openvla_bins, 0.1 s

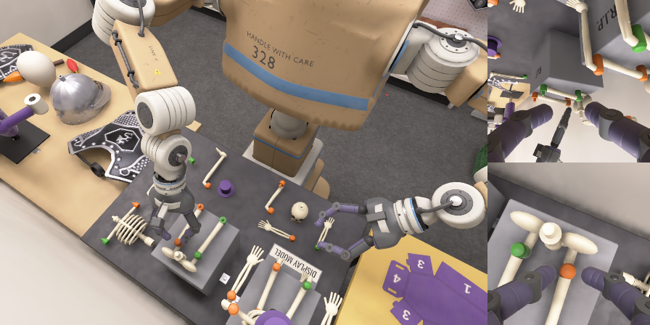R -152 165 643, -7 81 58, -98 -15 9, 21, tips 0 -19 146, 0 19 146. L 161 146 588, -77 33 55, 0 86 -51, 27, tips 0 22 146, 0 -22 147. Base. Camera 832, 0 -51 -86

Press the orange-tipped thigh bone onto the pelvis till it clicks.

128 129 129 128 128 128 29 128 129 128 128 127 128 128 128 128 128 128 128 55 128 128 128 128 128 128 128 128 128
